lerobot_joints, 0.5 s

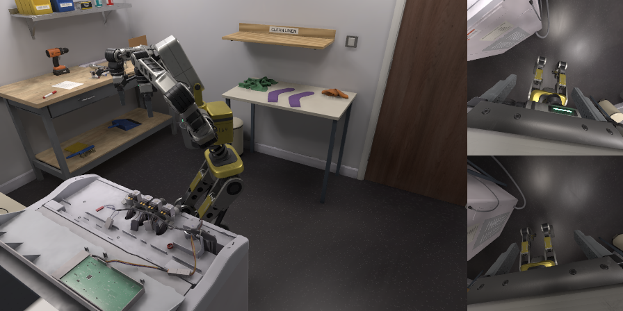R joints 152 34 -119 93 -41 99 -130, 369 -164 178, 0 0 -100, 0 -100 0, 110. L joints 156 32 -102 103 -30 103 -109, 259 106 212, 0 0 -100, 0 -100 0, 110. Torso joints 329. Base. Camera 285 1405 726, -25 -82 -52, -95 30 -2
{"right_j1.pos": 152.3, "right_j2.pos": 33.6, "right_j3.pos": -119.2, "right_j4.pos": 93.4, "right_j5.pos": -40.8, "right_j6.pos": 99.0, "right_j7.pos": -129.8, "right_grip.pos": 100, "left_j1.pos": 156.3, "left_j2.pos": 32.5, "left_j3.pos": -102.0, "left_j4.pos": 102.6, "left_j5.pos": -30.5, "left_j6.pos": 102.5, "left_j7.pos": -108.9, "left_grip.pos": 100, "t1.pos": 329.5, "forward.pos": 0.0, "left.pos": 0.0, "turn_left.pos": 0.0}

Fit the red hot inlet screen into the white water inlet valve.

{"right_j1.pos": 152.3, "right_j2.pos": 33.6, "right_j3.pos": -119.2, "right_j4.pos": 93.5, "right_j5.pos": -40.8, "right_j6.pos": 99.0, "right_j7.pos": -129.8, "right_grip.pos": 100, "left_j1.pos": 156.3, "left_j2.pos": 32.6, "left_j3.pos": -102.0, "left_j4.pos": 102.8, "left_j5.pos": -30.5, "left_j6.pos": 102.6, "left_j7.pos": -108.9, "left_grip.pos": 100, "t1.pos": 329.5, "forward.pos": 21.4, "left.pos": 2.9, "turn_left.pos": 16.9}
